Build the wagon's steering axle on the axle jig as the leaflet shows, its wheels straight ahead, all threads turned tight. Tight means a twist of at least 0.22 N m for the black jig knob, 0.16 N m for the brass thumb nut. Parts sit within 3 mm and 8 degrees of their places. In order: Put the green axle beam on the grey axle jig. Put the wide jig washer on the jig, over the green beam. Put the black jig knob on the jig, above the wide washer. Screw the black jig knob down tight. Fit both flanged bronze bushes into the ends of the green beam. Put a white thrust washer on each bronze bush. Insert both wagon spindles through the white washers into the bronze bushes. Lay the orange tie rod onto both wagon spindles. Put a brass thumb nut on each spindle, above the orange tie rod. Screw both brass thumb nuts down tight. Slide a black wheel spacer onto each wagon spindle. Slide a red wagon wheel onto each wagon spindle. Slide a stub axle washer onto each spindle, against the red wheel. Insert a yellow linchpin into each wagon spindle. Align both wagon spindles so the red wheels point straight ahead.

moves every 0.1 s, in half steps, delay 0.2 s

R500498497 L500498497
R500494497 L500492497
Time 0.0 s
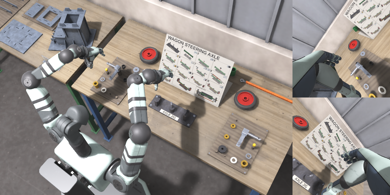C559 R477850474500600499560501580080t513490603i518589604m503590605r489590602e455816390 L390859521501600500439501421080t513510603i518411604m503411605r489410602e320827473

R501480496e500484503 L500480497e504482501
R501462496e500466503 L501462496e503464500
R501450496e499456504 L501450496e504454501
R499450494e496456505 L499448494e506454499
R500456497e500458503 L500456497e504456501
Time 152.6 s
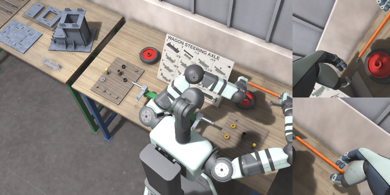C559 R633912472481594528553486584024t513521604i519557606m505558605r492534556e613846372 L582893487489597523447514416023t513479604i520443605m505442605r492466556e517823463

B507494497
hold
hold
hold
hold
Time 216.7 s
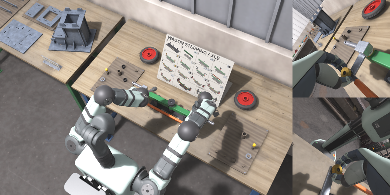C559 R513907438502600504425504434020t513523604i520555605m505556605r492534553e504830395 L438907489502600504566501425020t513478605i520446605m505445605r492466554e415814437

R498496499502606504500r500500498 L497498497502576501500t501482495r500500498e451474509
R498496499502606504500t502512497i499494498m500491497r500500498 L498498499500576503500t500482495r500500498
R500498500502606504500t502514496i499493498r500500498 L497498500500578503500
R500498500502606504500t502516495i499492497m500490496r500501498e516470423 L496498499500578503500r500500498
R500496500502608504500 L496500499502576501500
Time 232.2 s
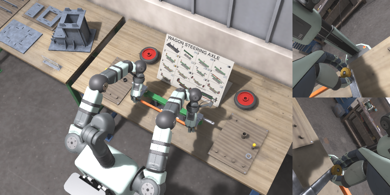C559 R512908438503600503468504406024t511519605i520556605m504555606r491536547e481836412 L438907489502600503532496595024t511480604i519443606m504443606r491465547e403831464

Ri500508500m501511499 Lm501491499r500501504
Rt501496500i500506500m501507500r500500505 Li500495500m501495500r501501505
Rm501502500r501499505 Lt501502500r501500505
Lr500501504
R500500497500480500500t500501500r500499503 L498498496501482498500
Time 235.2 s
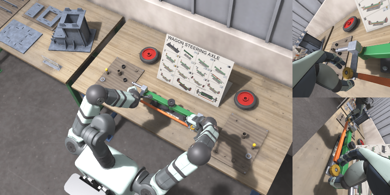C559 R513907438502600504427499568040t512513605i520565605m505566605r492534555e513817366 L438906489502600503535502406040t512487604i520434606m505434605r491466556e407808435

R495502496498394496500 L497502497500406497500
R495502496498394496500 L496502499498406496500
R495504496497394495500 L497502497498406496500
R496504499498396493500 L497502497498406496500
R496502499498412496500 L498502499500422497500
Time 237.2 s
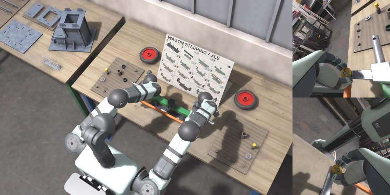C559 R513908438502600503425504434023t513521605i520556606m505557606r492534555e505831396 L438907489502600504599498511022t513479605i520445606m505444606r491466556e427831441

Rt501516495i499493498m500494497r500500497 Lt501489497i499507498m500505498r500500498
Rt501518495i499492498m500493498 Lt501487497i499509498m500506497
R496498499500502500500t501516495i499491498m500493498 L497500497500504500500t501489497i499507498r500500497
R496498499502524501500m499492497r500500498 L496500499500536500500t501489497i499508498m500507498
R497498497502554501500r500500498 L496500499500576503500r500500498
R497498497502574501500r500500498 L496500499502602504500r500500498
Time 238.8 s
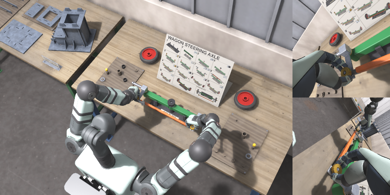C559 R513908438502600503421499562019t512523604i520556605m505555605r492535547e514820370 L438907488502600503473504404019t514477604i521447606m506445605r491465548e397805439

R497496500502572504500 L494500501502602504500
R498496499502574504500 L494500501500606503500
R498496499502576501500 L494500501500610503500
R497498497502576501500 L494500501502612504500t500487496m500508497
R498498499502576504500 L494500501502612504500t500488497i498508498m500507497
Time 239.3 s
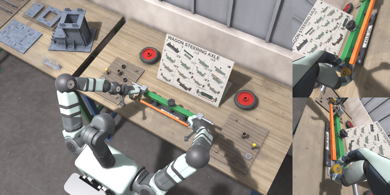C559 R513908438502600504476497597019t513523604i520556605m505555605r492536546e511814361 L438907488503600504407504463018t513477604i521447606m505445605r491464547e370810453

R498496499502576504500 L497500500502610504500t500487496m500508497
R498496499502578504500 L497500500502610504500t500484495i498509497
R498498499502578504500 L497500497502610504500t500483495
R498498499502578504500 L498500499501610506500
R498498499502578504500 L500500497501608506500
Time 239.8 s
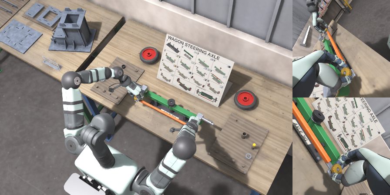C559 R513908438502600504544496590019t513523604i520556605m505555605r492536546e499806368 L437907489503600504419500558019t513478604i520447606m505445605r491464547e373819463

R498498499502578504500 L500498497502610504500
R498498499502578504500 L500498497502610504500
R500498497502578504500 L500498497502610504500
R500498497502562504500 L501498496502586504500
R500498497502532501500 L501498496502544504500
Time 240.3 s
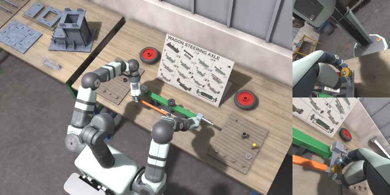C559 R512908438503600504591496540019t513523604i520556605m505555605r492536546e479805384 L437907489503600503504497600019t513478604i521447605m505445605r491464547e394828466

L501498496
hold
Rt501516495
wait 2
R501498496 L502496494
R502496494 L503496493
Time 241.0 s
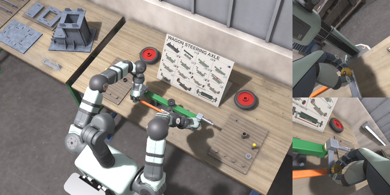C559 R512908438503600504598497520019t512523604i520556605m505555605r492536546e474807389 L437907489502600504533496594019t513478604i521447605m505445605r491464547e403831464

hold
hold
hold
Rt503514496i499492498m500495498 Lt500486496i498508498m500507498
Rt501506499i500497499m500498499 Lt500494499i499503499m500503499
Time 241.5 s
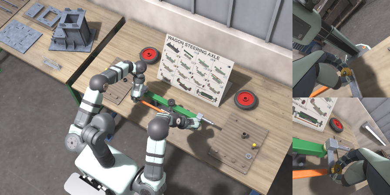C559 R513908438503600504598497520019t511523604i520556605m505555605r492536546e474807389 L438907489502600504533496594019t513478604i521447605m505445605r491464547e403831463

Rt500499500i500501500m500501500 Lt500501500i500499500m500499500
hold
Rt500499500 Li500499500m500499500
Ri500501500m500501500 Lt500501500m500499500
Rt500498500i500502500m500502500 L500498497t500502500i500498500m500498500
Rt500494500i500506500m500506500r500499502 Lt500506500i500493500m500494500r500501502
Rt501491500i500508500m500508500r500499504 Lt499508500i500489500m500491500r500501504
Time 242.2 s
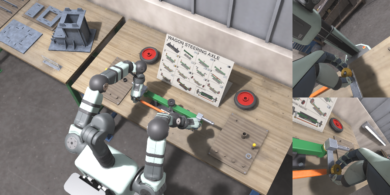C559 R513908438503600504598497520024t511521605i520558606m505557605r492536546e474807389 L438907488502600504533496594023t513481605i520445606m505443605r491464547e403831463

Rt501493500r500500505 Lt499506500r500502506
Rr500500505 Lt500503500r500502505
Ri500501500m501501500r500499505 Lr500501505
R498500499500498500500 L500498497501496498500
R498498499498474499500r500499503 L500498497500464497500
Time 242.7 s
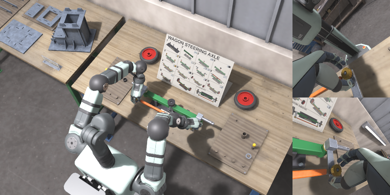C559 R513908438503600504598497520040t512513605i520566606m505565605r492535552e474807389 L438907488502600504533496594040t513488605i520434606m505434605r491467553e403831463

R498496496498442499500 L498496496500420497500t500499500
R498494496500422497500 L497496497498394496500
R498494496501416496500 L498494496498388496500
R501496496499416494500 L498496496498386496500
R503496497498416496500 L500496497499388494500e415464487
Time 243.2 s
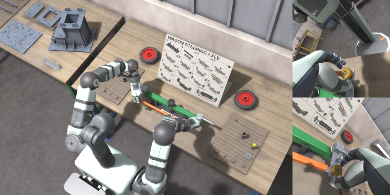C559 R512907438502600503581496559040t512513605i520566606m506565605r492534556e480804382 L438907489502600504476497597040t513487605i520434606m505434605r491467555e392827466

R503496497498416496500 L501496498501388496500
R503496497499416494500 L501496498500388497500
R503498497499416494500 L500496500498386496500
R501500498498416496500 L499498502499386494500
R500500497498416496500 L499500502501388496500
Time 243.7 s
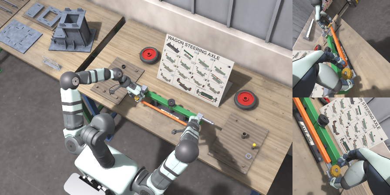C559 R513907437503600504518496598040t512512605i520566606m506565605r492534556e501807364 L438906488502600503405501530040t513487605i520434606m505434605r491467555e372817461

R498500499498414496500 L500500500500388497500
R501500498498416496500 L500498500500388497500e555464457
R501500498498418496500 L501498498501390496500e566478469
R500500497500420497500 L501500498501392496500e573496487
R497500497500420497500 L500500500499392494500e591504486
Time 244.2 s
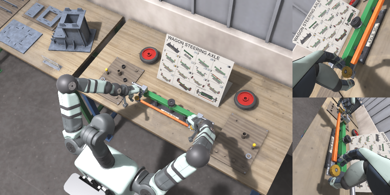C559 R513907437502600503445498584040t512512605i520566606m506565605r492534556e512815362 L438906488501600503424503435040t513487605i520434606m505434605r491467555e373808451

R496500499498418496500 L499498502499390494500
R496500499498418496500 L499498502500386497500
R497502497498418496500 L498500499500386497500
R498502496498416496500 L500502497499386494500
R496502499498416496500 L498502499499386494500
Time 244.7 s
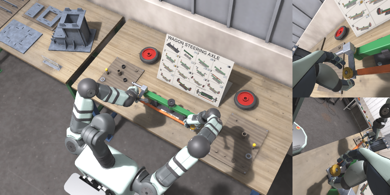C559 R513907438502600504403501525040t512512605i520566606m506565605r492534556e513821374 L438906488502600503512503401040t513487605i520434606m505434605r491467555e397808444

R494502501498416496500 L497502500498386496500
R496502499498418496500 L497502500498388496500
R497502497498418496500 L497502497498388496500e568568501
R497500497498438496500 L498502496500416497500
R497498497500470497500 L500502497500460500500
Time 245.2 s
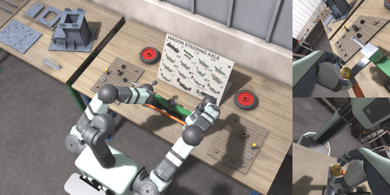C559 R513908438502600504413504451040t512512605i520566606m506565605r492534556e508829390 L438906488503600504591499459040t512487605i520434606m505434605r491467555e417820442

R497498497
hold
hold
hold
L496500502
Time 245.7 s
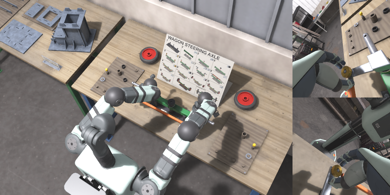C559 R513908437502600504425505434040t512512605i520566606m506565605r492534556e504830395 L438907488502600504599499486040t513487605i520434606m505434605r491467555e424827442

R496500499 L493500502
R496500499 L493500502
L494500501
hold
hold
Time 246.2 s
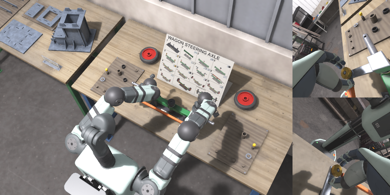C559 R513908438502600504425505434040t512512605i520566606m506565605r492534556e504830396 L438907489502600504599499486040t513487605i520434606m505434605r491467555e424827442

Rt500501500i500499500m500499500 Lt500499500i499502500m500501500
Rt500505500i500495500m500495500 Lt500496500i499505500m500505500
Ri500494500 Lt500495500i500506500
Rt500505500i500494500m500495500 Li500506500m500505500
Rt500505500i500494500m500495500 Lt500496500i500507500m500505500
Rt500505500i500494500m500495500 Lt500496500i500507500m500505500
Rt500505500i500494500m500495500 Lt500496500i500507500m500506500
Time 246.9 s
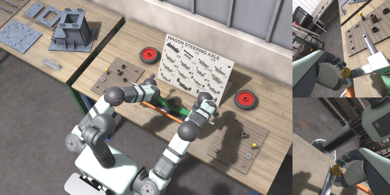C559 R513908438502600504425505434030t512517605i520560606m506560605r492534556e504830396 L438907489502600504599499486029t513482605i520440606m505439605r491467555e424827442

Rt500505500i500494500m500494500 Lt500496500m500506500
Rt500501500i500498500m500499500 Lt500499499i500503499m500501499
Rt501508498i499496498m499497498r500500499 Lt500492498i499505498m500503498r500500499
Rt501515496i499493498m499494497r500500497 Lt501485496i499508497m499506497r500500498
Rt502519494i499491497m499492496 Lt501482495i498510497m499508497
Lr500500497
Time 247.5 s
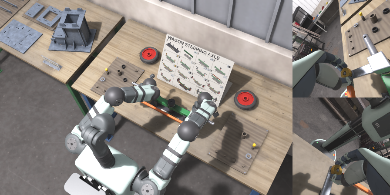C559 R513908438502600504425505434021t513521605i520554606m505555605r492534555e504830396 L438907489502600504599499486021t513479604i520446606m506444605r491467555e424827442

R496498499500522500500t501518495i498490497m500491497r500500498 L495498496500526500500t502485496m500508497
R496498499500554503500r500500498 L494498498502562501500t501489497i499507498m500506498r500500498
R497498497502574504500r500500498 L495498496502586501500r500500498
R498498499502580504500 L497500497500592503500t499487497i499507498r500500498
R498498499500578503500r500500498 L497500497500592503500t499485496i499509497m500506498r500500498
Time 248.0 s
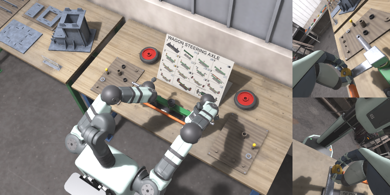C559 R513908438502600504411504455019t512522604i520554605m505555605r492534551e507829393 L437907489502600504591500458019t514478604i520447606m505445605r491466551e420823442

R498498499500578503500 L496500499500590503500t498483495m500507497r500499498
R498498499503578503500e520476441 L496500499500590503500i498510497r500499498
R498496499503578503500t503517495m500490496r500501498 L494500498502592504500
R500496500503578503500 L494500498502592504500r500499499
R500498500500578503500 L494500498500590503500
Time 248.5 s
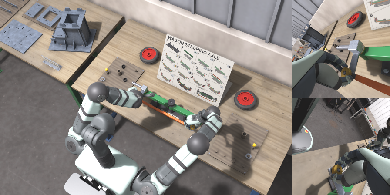C559 R512908438502600504403501524019t511523604i520554606m505556605r492534549e513823378 L438907489502600504531503405019t515478604i520447606m505445605r491466548e408811439

R497498500502556501500 L493500499500566503500
R498498499500526500500r500501499
Lt497485495r500499499
R501498498 L496498499499500502500
hold
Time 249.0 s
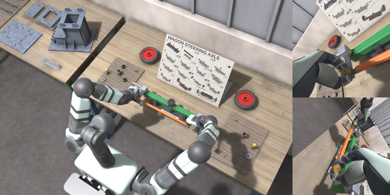C559 R512908438502600503425499566019t512523604i520554606m506555605r492536547e514818367 L438907489502600504477505403019t514477604i520446606m505445605r491465548e393806443

L496500499500500500500
hold
hold
R498498499502538501500 L493500499497538503500
R498496499503570503500t502519494i498489496m499490496 L493500499499570504500t499483495i499511496m500509497
